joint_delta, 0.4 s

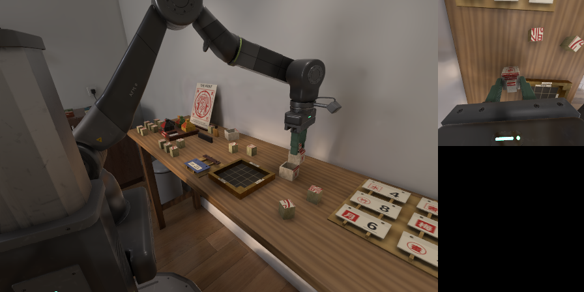R joints 91 48 62 0 70 63, -18 -608 111, 0 0 -100, -43 90 0, 38. Torso joints 404. Base. Camera -484 -179 396, 86 -31 -41, -36 -93 -6

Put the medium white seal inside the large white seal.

R483504538500460521490 B500500500
